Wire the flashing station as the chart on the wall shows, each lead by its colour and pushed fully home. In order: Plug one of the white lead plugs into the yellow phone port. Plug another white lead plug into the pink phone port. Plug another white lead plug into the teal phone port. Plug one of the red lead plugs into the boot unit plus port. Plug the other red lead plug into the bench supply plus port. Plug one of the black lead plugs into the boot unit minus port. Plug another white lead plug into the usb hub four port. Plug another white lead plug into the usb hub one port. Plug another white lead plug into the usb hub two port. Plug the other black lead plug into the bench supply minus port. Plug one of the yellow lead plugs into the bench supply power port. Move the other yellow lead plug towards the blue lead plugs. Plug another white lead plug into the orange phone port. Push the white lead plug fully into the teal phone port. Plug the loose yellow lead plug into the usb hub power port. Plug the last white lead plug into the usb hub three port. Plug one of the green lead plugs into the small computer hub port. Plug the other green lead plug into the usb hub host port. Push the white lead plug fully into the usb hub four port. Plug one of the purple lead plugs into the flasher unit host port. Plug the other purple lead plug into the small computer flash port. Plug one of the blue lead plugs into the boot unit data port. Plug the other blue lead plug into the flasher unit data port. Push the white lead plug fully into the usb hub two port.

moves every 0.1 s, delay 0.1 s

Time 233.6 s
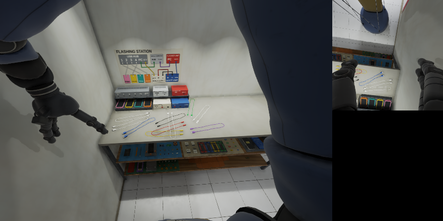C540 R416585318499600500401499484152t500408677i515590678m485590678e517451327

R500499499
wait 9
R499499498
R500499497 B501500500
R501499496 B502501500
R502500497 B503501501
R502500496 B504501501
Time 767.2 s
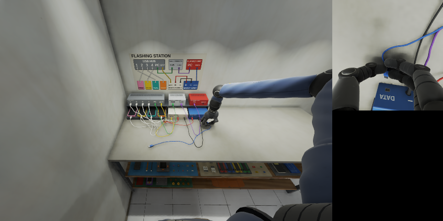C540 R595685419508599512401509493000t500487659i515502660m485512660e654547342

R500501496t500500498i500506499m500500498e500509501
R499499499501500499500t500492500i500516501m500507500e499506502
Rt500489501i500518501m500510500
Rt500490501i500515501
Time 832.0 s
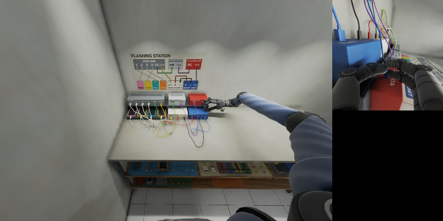C540 R587656453402519508480402493000t500488658i515504658m485512661e654591335

R497498506
R497498507
R499499499500500500500
R498499499501500501500
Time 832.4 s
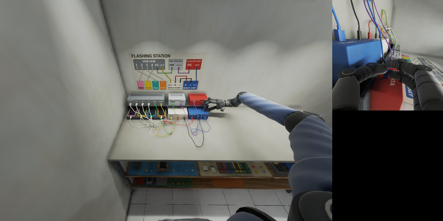C540 R587656453402519508480402494000t500488658i515504658m485512661e654591336

hold
hold
hold
hold
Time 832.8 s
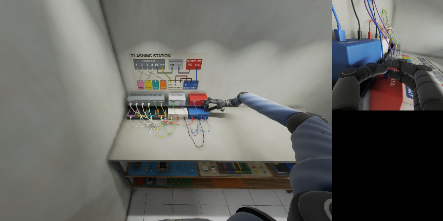C540 R587656452402520509479402494000t500488658i515504658m485512662e655591333

R497498499500499499500
R496498499499499494500t500507496i500498499m500491495
R496497499499499489500t500498499i500507501m500500498
R497497499499499485500t500498500i500508502
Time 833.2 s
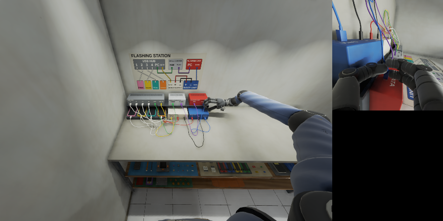C540 R587657452404526508473404494000t500488658i515505658m485512661e656589333

R496496500498499481500t500488501i500517502m500510499
R497496500497499477500t500495501i500507501m500505500
R497495500497499472500t500487500i500511500m500511500
R497496499497498469500t500490500m500506501
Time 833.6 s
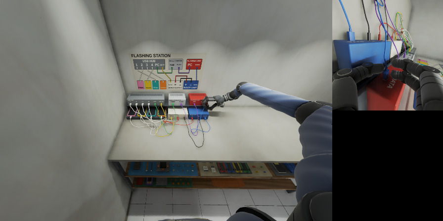C540 R586657452416553506446416497016t500480659i515518660m485519660e657578335

R498496498498498467500t500491500
R498496498498498466500t500499500m500501500
R498496498498498466500t500503500
R497496499498497467500t500504500e465469531
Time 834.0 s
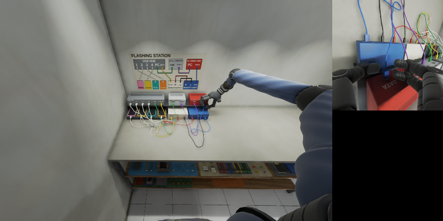C540 R587657452449586503414449498030t500471659i515524660m485524660e653563342

R497496499498497470500e465466532
R497496499499498474500e462465529
R499496499500498479500t500502499i500498499m500498499e466467524
R500496498500499484500t500500499i500499500m500499500e471473519
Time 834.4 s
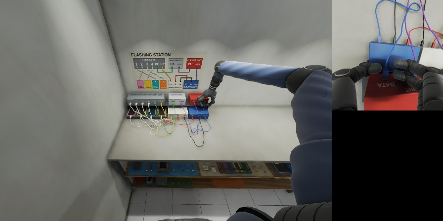C540 R587656452486599501401486495027t500474659i515524660m485524660e641548352

R500498498500500491500t500502499i500498500m500498500e481486512
Rt500505498i500496499m500496499
Rt500501500i500500501m500501500
Rt500499501i500501500
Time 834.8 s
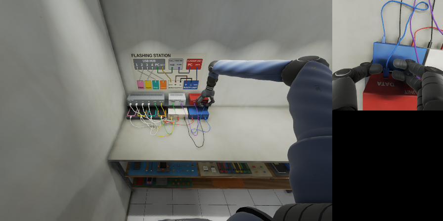C540 R588657452496600501400497494021t500478657i515521659m485521659e635540356

Ri500501501m500501501
R499499498500499499500t500501500i500498499m500497500
R499500498t500503500i500497500m500497500
R499500499t500505500i500495500m500495500
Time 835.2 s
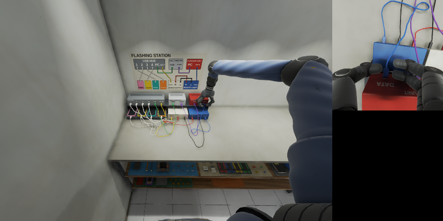C540 R588657452497600500400497493022t500477658i515521660m485521660e634540357

Ri500496500m500496500
Rt500503500i500495500m500495500
Rt500503500i500495500m500495500
Rt500498500i500495500m500495500
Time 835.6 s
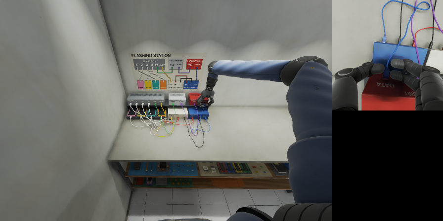C540 R588658452497600500400497493012t500481658i515516660m485516660e634540357

Ri500495500m500495500
Ri500495500m500501500
Ri500495500
Rt500502500i500501500m500499500
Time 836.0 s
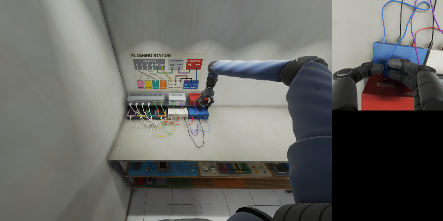C540 R588658452497600500400497493010t500479658i515510660m485513660e634541357

Rt500506498i500499498m500495498
Rt500509496i500496497m500492497
Rt500508496i500495497m500492496
Rt500508497i500495498
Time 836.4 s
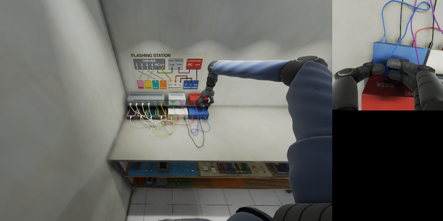C540 R588658452497600500400497493005t500482658i515508658m485513660e634541357

Rm500491496
Rt500508496i500495498
Rt500508496m500490496
Rt500509496i500495498
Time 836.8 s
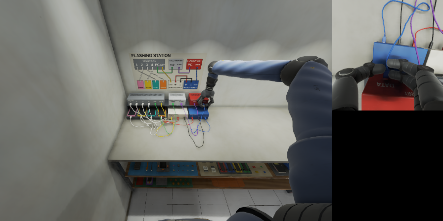C540 R588658452497600500400497493004t500483658i515507659m485513660e634541357

hold
Ri500495497m500489495
R500498499t500510495
hold
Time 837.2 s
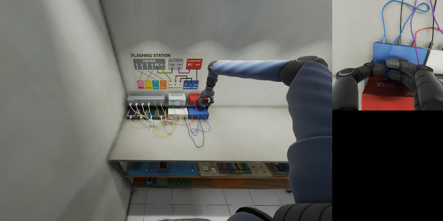C540 R588658452497600500400497493003t500484658i515506659m485513660e634540357

hold
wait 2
R499498501
R499498502
R499498503
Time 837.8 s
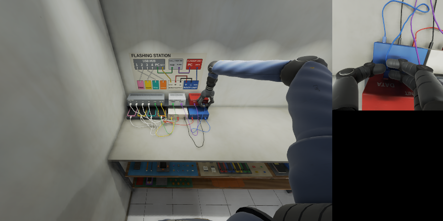C540 R588658452497600500400497493003t500484658i515506659m485513660e634541357

R499499505
R499499506
R499498506
R499499504
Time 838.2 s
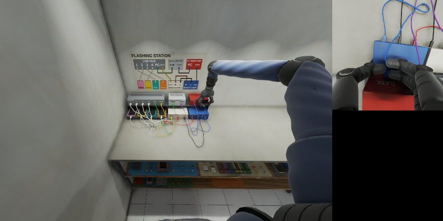C540 R588658454497600501400497493002t500484658i515505659m485513661e633541358

R499498504
R499498505
R499499506
hold
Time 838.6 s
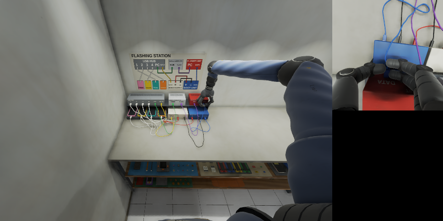C540 R588658455497600501400497493002t500484658i515505659m485513661e632541359

hold
R499498503
R499498501i500495497m500488495
R499498500t500505497i500500499m500493497
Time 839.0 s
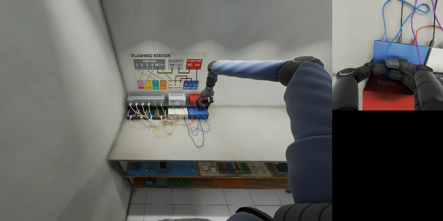C540 R588658455497600501400497493002t500484658i515505659m485513661e632541359

R498498500t500498500i500510501m500502499
R498498499t500493500i500516501m500508499
R499495498t500492500i500515501m500509499
R499485495t500493501i500509501
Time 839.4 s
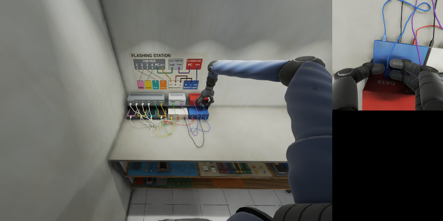C540 R588658454497600501400497493015t500480658i515517659m485518660e633541358

R501474490t500498500e504483495
R507470478m500501500e514477487
R513471465t500498500i500503500m500503500e526482478
R520479457t500492501i500508500m500508501e535493471
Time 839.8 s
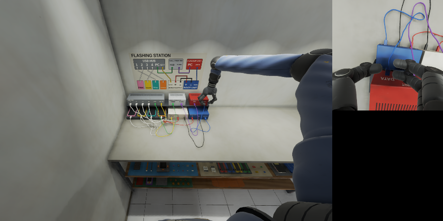C540 R590648447497600501400498493024t500476658i515522660m485523660e638534353

R526487454t500492500e537498468
R530491456499501500500t500495500m500505500e536499466
R532492459e532494466
R535494459498501500500e530494465
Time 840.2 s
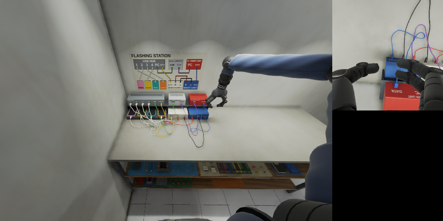C540 R602642429497600502400498494039t500468658i515530660m485530660e655531338

R537494459499501500500e531502463
R537495460499502500500e532510461
R537495461e528511463
R532496466499501500500e524509465
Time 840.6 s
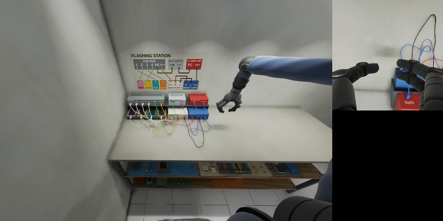C540 R618640412497600501400497496039t500468659i515530660m485530660e670531321

R527496471499501500500e519511471
R520496478e514510478
R514497484499501499500
R507498492
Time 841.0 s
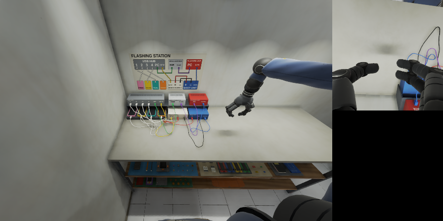C540 R629639401497600501400497498039t500468659i515530660m485530660e679535306

R502498497
hold
hold
R486498500
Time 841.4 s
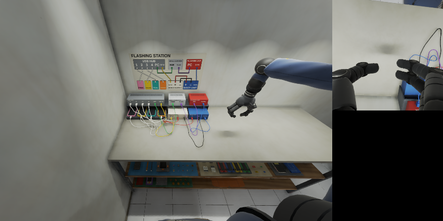C540 R630639399497600500400497498039t500468659i515530660m485530660e680536304

R472497502
R460496504
R451495505500499501500e484490525
R443495506e479486530
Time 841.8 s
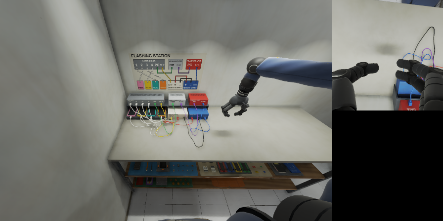C540 R617639401497600500400497498039t500468659i515530660m485530660e677534310

R439494506e476487533
R438495507e474490534
R438495507e472490534
R438494507e470491534
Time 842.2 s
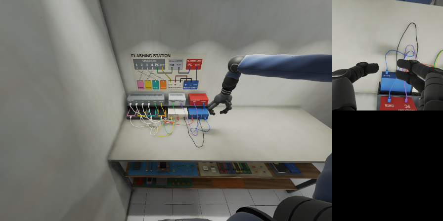C540 R591637404497600500400497497039t500468659i515530660m485530660e666527325

R438494506500499502500e467492534
R438495506
R438494506
R438495506e462495532
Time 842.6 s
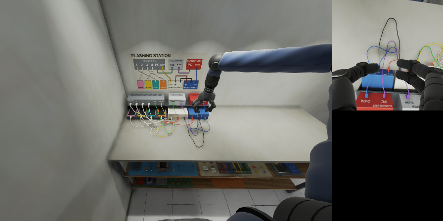C540 R564635408496600500400496497039t500468659i515530660m485530660e651522340

R438494507e459494531
R437494507e458496530
R437495507500499501500e457498528
R438495506e456498526
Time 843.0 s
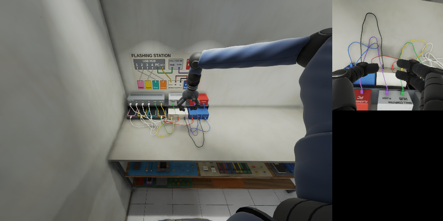C540 R537633411496600500400496496039t500468659i515530660m485530660e631519354

R438495506e455498524
R438495507501500502500e453501523
R439496508e452502521
R439497510e449503520
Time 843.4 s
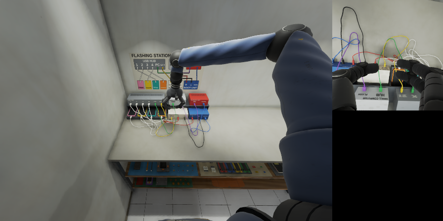C540 R510632414495600500400495496039t500468659i515530660m485530660e610518366

R438499511500499501500e447504518
R439502512e446507516
R440503514501499502500e446509514
R440504516e446510512
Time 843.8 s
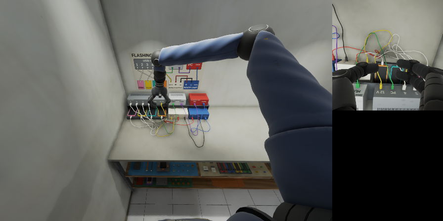C540 R484632420494600499400494495039t500468659i515530660m485530660e586518373

R441506518e443512510
R442508519501500502500e441515508
R443508519501499502500e442514504
R447507518
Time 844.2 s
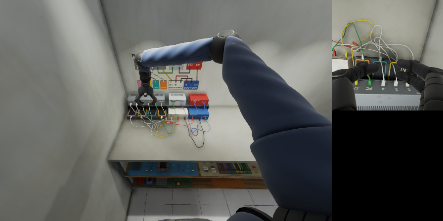C540 R458636428492600498401492494039t500468659i515530660m485530660e560522377

R451506516
R458505513502500501500
R467504511502500502500
R477502508
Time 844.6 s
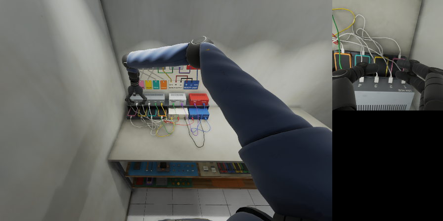C540 R438639435491600499401491493039t500468659i515530660m485530660e537528377

R484501506501500501500
R491501502
R497500500
hold
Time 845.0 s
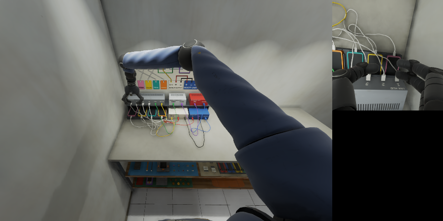C540 R432640438490599499401490493039t500468659i515530660m485530660e528530376

hold
hold
hold
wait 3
R499503504500500499500t500506500i500495500m500495500
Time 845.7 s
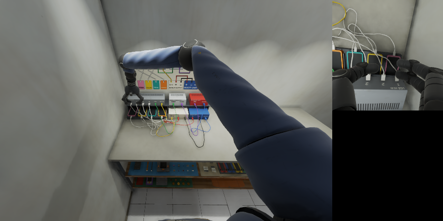C540 R432640438489599500401489493039t500468659i515530660m485530660e528530376

R499508510500500497500
R498513515500500496500t500505500i500495500m500495500
R498514518501501495500t500503500i500495500m500495500
R499514519501501495500i500496500m500495500
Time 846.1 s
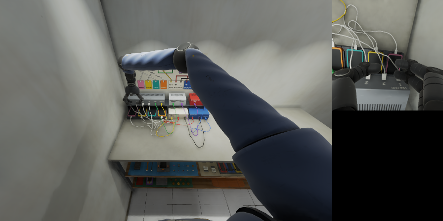C540 R432644442493600499401493493029t500474659i515526660m485526660e520533374

R499513517501500496500t500502500i500497500m500497500
R499510513501500496500t500499500i500499500m500499500
R499505509t500503498i500497499m500497499
R499502504t500501500i500499500m500499500
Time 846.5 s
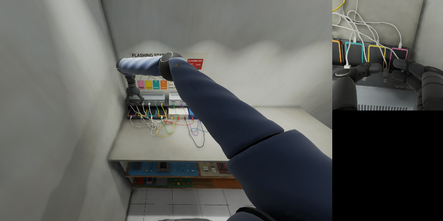C540 R432650451499600499400499494024t500475659i515522660m485522660e505541370

Rt500504499i500496499m500496499
Rt500501501i500501501m500501501
hold
hold
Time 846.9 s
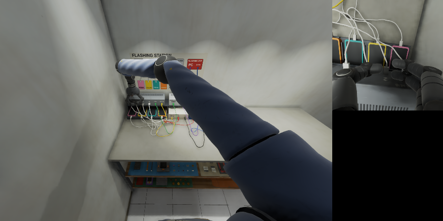C540 R432651452500600500400500494018t500478658i515519660m485519659e502542369

Ri500501500m500501500
R500499497
R501499496
hold
hold
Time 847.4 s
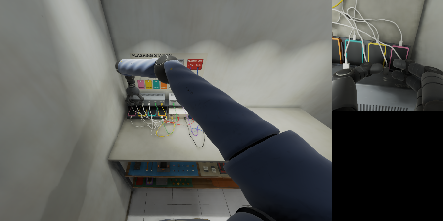C540 R432651452500600500400500494021t500478659i515521660m485521660e503542369

R500499498
hold
R500502499
R501507502
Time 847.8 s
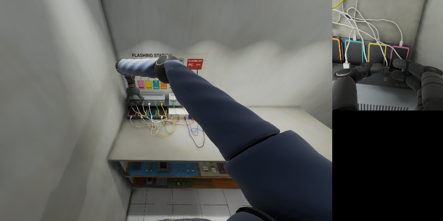C540 R432651452500600500400500494021t500478659i515521660m485521660e503542369

R501510503
R501511502
R501508499
R500503497
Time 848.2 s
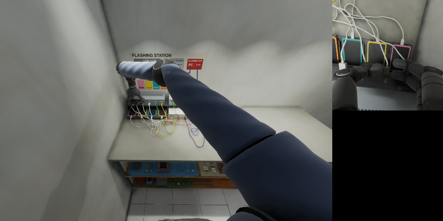C540 R432655454500600500400500494021t500478659i515521660m485521660e499546368

hold
Rt500504500i500496500m500496500
Rt500505500i500495500m500495500
Rt500505500i500495500m500495500
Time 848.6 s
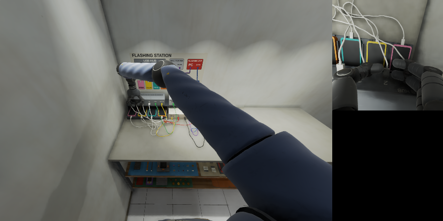C540 R432656454500600500400500494017t500480659i515520660m485519660e499547368

Rt500504500i500495500m500495500
Rt500498500i500495500m500495500
Ri500495500m500495500
Ri500495500m500500499
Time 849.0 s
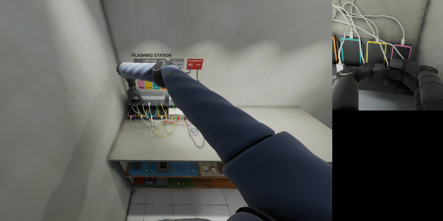C540 R432656454500600500400500494009t500482659i515513660m485514660e499547368

Ri500495500m500501500
Rt500502499i500499499m500498499
Rt500507497i500497497m500495498
Rt500505500i500497500m500497500
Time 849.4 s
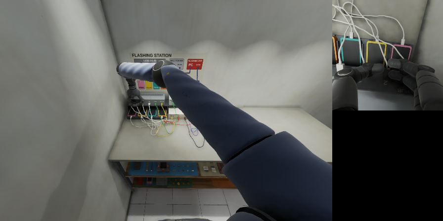C540 R432656454500600500400500494007t500481658i515509660m485513660e499547368

Rt500502499i500499500m500499499
Rt500505497i500498499m500495497
Rt500508495i500495497m500492495
Rt500509495i500495497m500491495
Rt500510495i500495498m500490495
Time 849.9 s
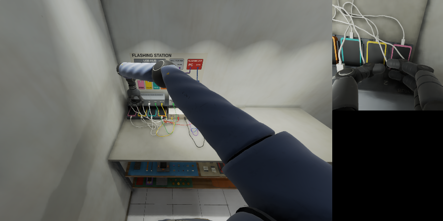C540 R432656454500600500400500494004t500483659i515506658m485514660e499547368

Rm500489495
Rt500510495
hold
hold
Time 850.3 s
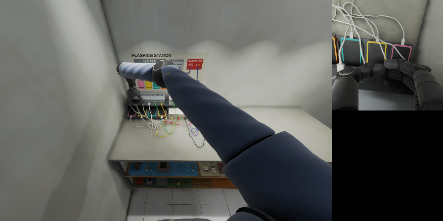C540 R432656454500600500400500494001t500484659i515501656m485514661e499547368

hold
R500499498
R501499499e488507494
R501499501e487507494
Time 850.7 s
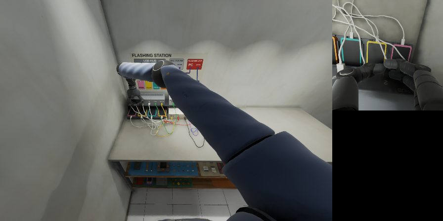C540 R432656454500600500400500494001t500484659i515501656m485514661e499547368

Rt500511494i500499500m500487494
R501500501
R500498502
R500499502
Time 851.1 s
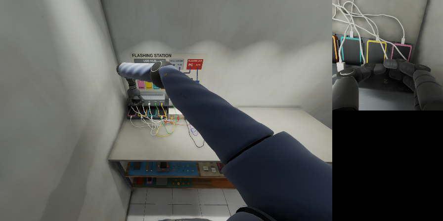C540 R432656455500600500400500494000t500485659i515500656m485515662e498547367

R501499502
Rt500510494i500499500m500486492
hold
hold
R500498498
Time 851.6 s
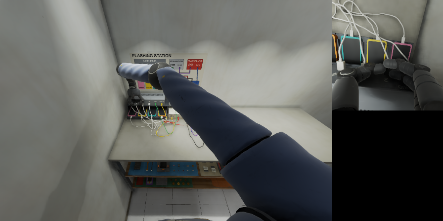C540 R432656456500600500400500494000t500484659i515500656m485515662e495549366

hold
hold
hold
R501499498t500506497m500491496
R501500499t500501499m500498499
